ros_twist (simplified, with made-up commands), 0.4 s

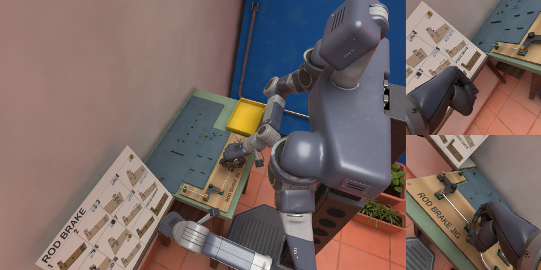R 288 -12 26, 4 0 -100, 96 29 3, 4, tips 19 33 106, 19 60 108, 7 44 69, -10 41 62, -22 41 56. L 362 338 66, -1 0 -100, -90 43 1, 0, tips 21 -44 80, 18 -47 124, 6 -44 74, -10 -40 66, -22 -39 60. Base. Camera 138 635 1005, 26 -59 -76, -92 -39 0

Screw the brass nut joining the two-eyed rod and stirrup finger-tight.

right_twist: {linear: {x: 0.000, y: 0.000, z: 0.000}, angular: {x: 0.00, y: 0.00, z: 0.00}}
right_gripper: {position: 0.000}
right_thumb: {thumb_x: -0.012, thumb_y: 0.011, thumb_z: -0.001}
right_index: {index_x: 0.008, index_y: -0.015, index_z: 0.000}
right_middle: {middle_x: 0.000, middle_y: 0.000, middle_z: 0.000}
right_ring: {ring_x: 0.000, ring_y: 0.000, ring_z: 0.000}
right_little: {little_x: 0.000, little_y: 0.000, little_z: 0.000}
left_twist: {linear: {x: 0.000, y: 0.000, z: 0.000}, angular: {x: 0.00, y: 0.00, z: 0.00}}
left_gripper: {position: 0.000}
left_thumb: {thumb_x: 0.000, thumb_y: 0.000, thumb_z: 0.000}
left_index: {index_x: 0.000, index_y: 0.000, index_z: 0.000}
left_middle: {middle_x: 0.000, middle_y: 0.000, middle_z: 0.000}
left_ring: {ring_x: 0.000, ring_y: 0.000, ring_z: 0.000}
left_little: {little_x: 0.000, little_y: 0.000, little_z: 0.000}
cmd_vel: {linear: {x: 0.000, y: 0.000}, angular: {z: 0.000}}
